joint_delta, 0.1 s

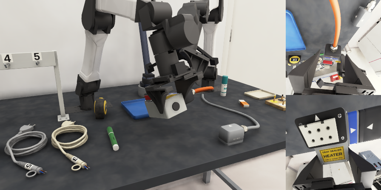R joints 23 23 77 61 85 15, 431 -112 118, 26 21 -94, -17 97 17, 70. L joints 49 8 94 45 88 -41, 352 2 151, 34 -43 -83, 94 7 34, 75. Camera 937 -392 347, -88 34 -33, 36 93 -1

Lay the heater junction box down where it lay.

R500500500500500500489 L500508515468500504499
